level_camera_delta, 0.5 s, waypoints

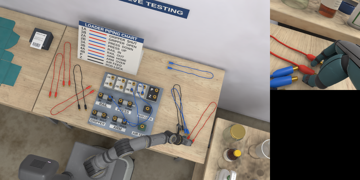R 365 1947 266, 24 91 34, 81 0 -58, 12, tips 13 22 104, 13 57 106, 5 37 62. Base. Camera 1957, 2 96 29, 100 -2 0

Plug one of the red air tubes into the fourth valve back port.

R501507502501499500493t500504500i500494500m500500500 B500500500
